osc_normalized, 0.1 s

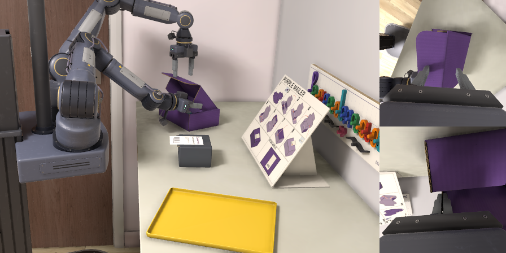R 585 77 952, 95 20 -24, -20 98 2, 2. L 558 196 1060, 0 0 -100, 98 22 0, 67. Base. Camera -141 -1544 1518, 37 86 -35, 93 -38 4

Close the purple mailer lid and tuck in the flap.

[0.000, 0.000, 0.000, 0.000, 0.000, 0.000, 0.95, 0.015, 0.003, -0.062, 0.000, 0.000, 0.000, -0.23, 0.000, 0.000, 0.000]
